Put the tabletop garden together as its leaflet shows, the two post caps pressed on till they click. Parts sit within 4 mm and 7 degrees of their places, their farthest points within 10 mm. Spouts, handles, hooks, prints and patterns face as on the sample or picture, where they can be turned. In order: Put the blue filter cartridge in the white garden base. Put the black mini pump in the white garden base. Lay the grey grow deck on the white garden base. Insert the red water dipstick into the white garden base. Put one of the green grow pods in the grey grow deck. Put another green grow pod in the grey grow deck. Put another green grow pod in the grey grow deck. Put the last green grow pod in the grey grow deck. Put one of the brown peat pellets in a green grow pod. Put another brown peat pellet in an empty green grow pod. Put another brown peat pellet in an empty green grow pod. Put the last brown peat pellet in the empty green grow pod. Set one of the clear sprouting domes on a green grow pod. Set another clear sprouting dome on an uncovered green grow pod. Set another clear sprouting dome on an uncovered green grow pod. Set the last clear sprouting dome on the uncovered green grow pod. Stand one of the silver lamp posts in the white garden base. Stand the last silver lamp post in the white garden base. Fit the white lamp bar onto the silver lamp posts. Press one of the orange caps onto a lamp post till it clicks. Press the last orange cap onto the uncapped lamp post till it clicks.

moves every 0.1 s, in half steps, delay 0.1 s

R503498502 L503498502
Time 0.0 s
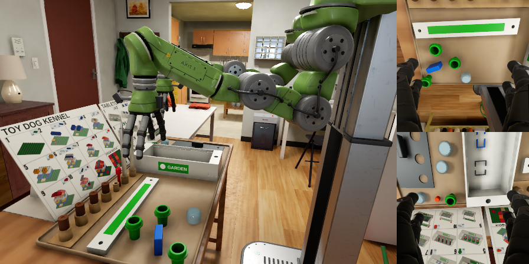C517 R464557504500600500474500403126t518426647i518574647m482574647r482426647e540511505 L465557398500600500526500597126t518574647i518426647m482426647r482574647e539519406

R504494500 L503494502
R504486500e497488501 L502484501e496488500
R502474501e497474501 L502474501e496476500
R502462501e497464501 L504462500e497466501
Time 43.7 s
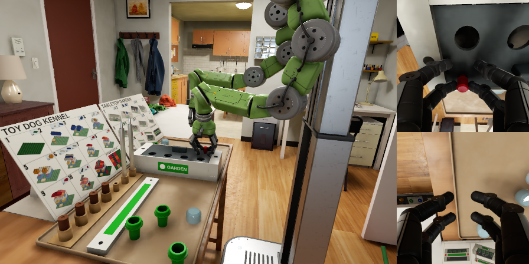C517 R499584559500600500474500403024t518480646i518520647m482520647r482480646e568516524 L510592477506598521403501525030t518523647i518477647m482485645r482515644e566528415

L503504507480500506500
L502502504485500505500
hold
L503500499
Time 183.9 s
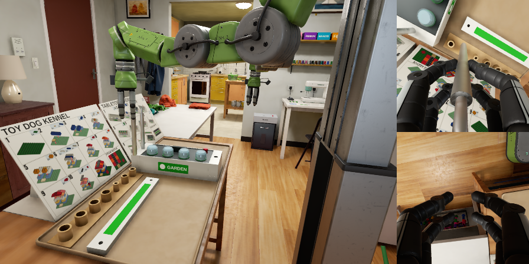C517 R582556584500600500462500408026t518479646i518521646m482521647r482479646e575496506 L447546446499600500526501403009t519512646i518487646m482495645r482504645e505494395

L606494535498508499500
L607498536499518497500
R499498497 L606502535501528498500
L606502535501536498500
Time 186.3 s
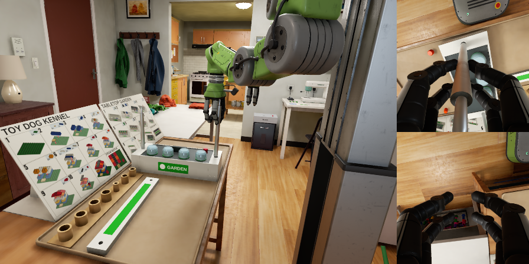C517 R582556584500600500462500408026t518479646i518521646m482521647r482479646e575497506 L518559473500600500450500413009t519512646i518487646m482495645r482504645e536505398

L502520497
L502528492
L501536491497500501500
L501542491
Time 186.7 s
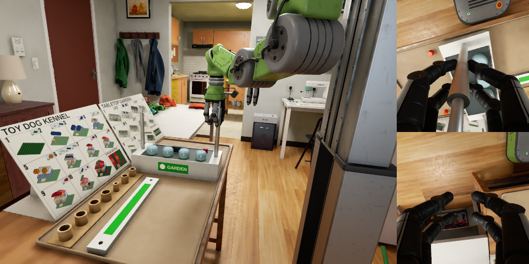C517 R582556584499600501462500408026t518479646i518521646m482521647r482479646e575497507 L518561473500600500450501413009t519511645i518486646m482495645r482504645e536505398

L501544491
L499544490
L498542492
L501544491
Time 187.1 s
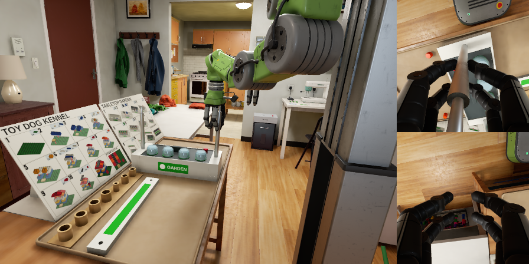C517 R582556584500600501462500408026t518479646i518521646m482521647r482479646e575497507 L518566473501600500450500413009t519511645i518486646m482495645r482504645e535507398

L502546489
L502552489
L501552491
hold
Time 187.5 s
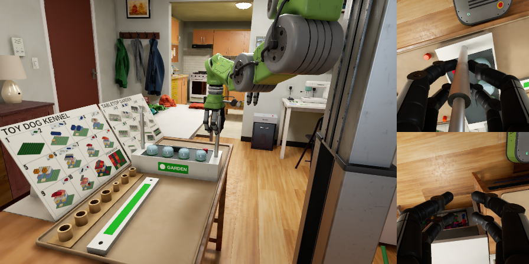C517 R582556583499600501462500408026t518479646i518521646m482521647r482479646e575497507 L518569473501600500450501414009t519512645i518487645m482495645r482504645e535508398

hold
L501540491
L501542491
L501546491
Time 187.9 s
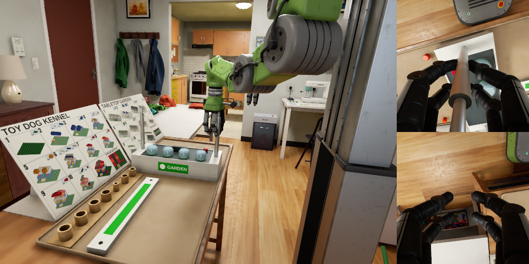C517 R582556584499600501462500408026t518479646i518521646m482521647r482479646e575497507 L518571473501600500450501414009t519512645i518487645m482495645r482504645e535509398

L501546491
hold
hold
L501516491t500474486i500538477m500534476r500466475
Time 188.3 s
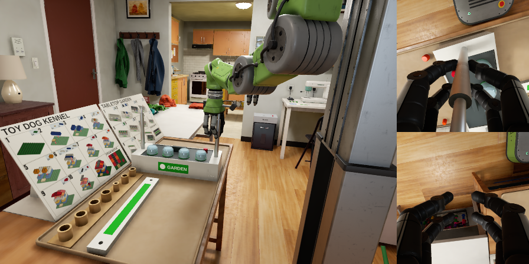C517 R582556583499600501462500408026t518479646i518521646m482521647r482479646e575497507 L518572473501600501449501414009t519512645i518487645m482495645r482504645e535509398

L501502491t500491497i500515495m500513494r500487494
L500500493t500501500i500501500m500500501r500500501
Lt500501500i500499500m500499500r500501500
Lt500501499m500499499r500501499
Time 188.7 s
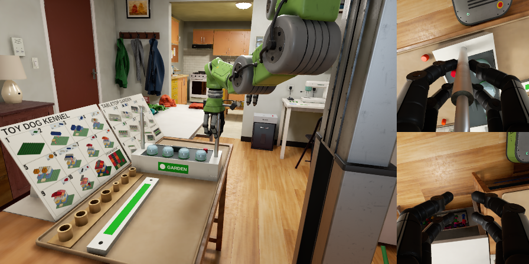C517 R582556584500600500462500408026t518479646i518521646m482521647r482479646e575497507 L518572473500600499450500413014t519514646i518484646m482493646r482507646e536509398

Lt500501500i500499500m500499499r500501499
Lt500501499i500500499
L501500498t500508500i500494499m500490500r500510500
Lt500514501i500486500m500481501r500519501
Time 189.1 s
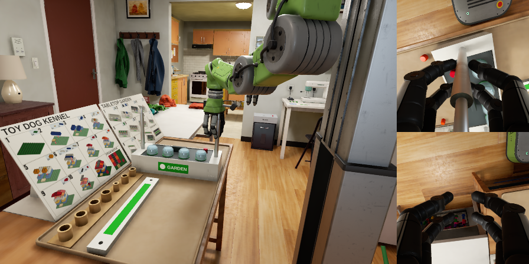C517 R582556584500600501462500408026t518479646i518521646m482521647r482479646e575497506 L518572472500600499450500413018t519517645i518482646m482491645r482509646e536509397

Lt500519502i500480500m500476501r500524501
Lt500519501i500482501m500477501r500523501
Lt500512500i500490500
Lt500504500
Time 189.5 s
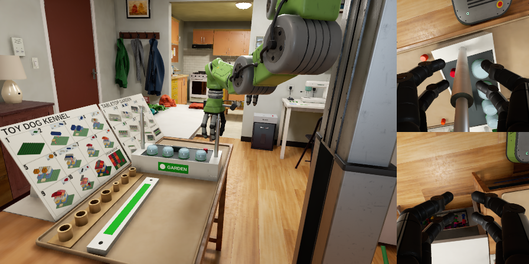C517 R582556584500600500462500408026t518479646i518521646m482521647r482479646e575497506 L518572473500600499450500413059t519538646i518463646m482466647r482534647e536509397

Li500499500r500504500
hold
L503498495
L502492492
L501464494e500494500
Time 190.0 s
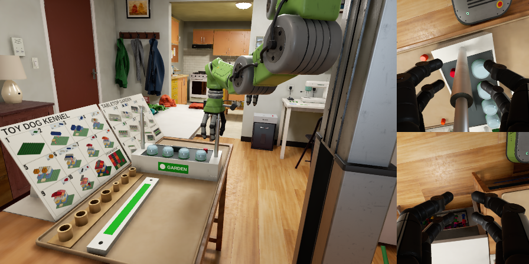C517 R582556584500600500462500408026t518479646i518521646m482521647r482479646e575497506 L518571472500600499450499413060t519538647i518462646m482463647r482538647e536509397

L501434498e500484504
L501424498
L499426497
L487438499500504500500
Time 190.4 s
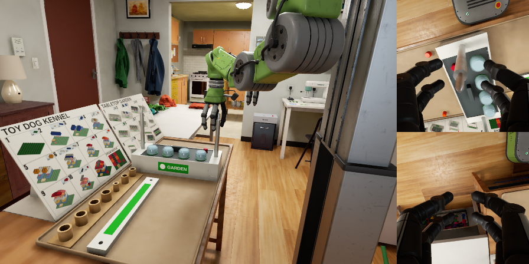C517 R582556584500600500462500408026t518479646i518521646m482521647r482479646e575497506 L518556472500600500450500413060t519538647i518462646m482463647r482538647e536504397

L466454498500508500500
L440490491498518499500
L417526482498530499500
L415546462500534500500
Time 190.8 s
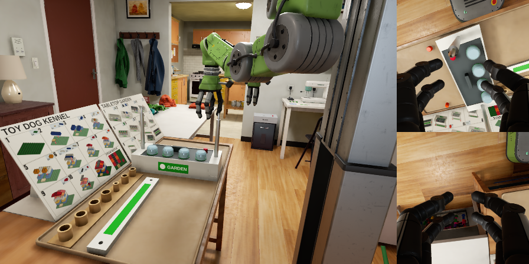C517 R582556584500600500462500408026t518479646i518521646m482521647r482479646e575497506 L505553470500600499438500421060t519538647i518462646m482462647r482538647e531503399

L422552443501536503500
L433554430501536503500
L440554426502534501500
L442556422500534500500
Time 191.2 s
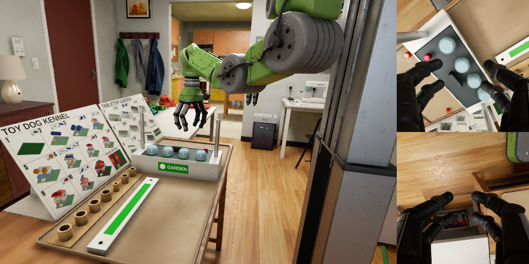C517 R582556584500600500462500408026t518479646i518521646m482521647r482479646e575497506 L489565457500600500420500440060t519538647i518462646m482462647r482538647e528512390

L445556421499536502500
L445554421499536502500
L445554421500534500500
L445554421502534501500
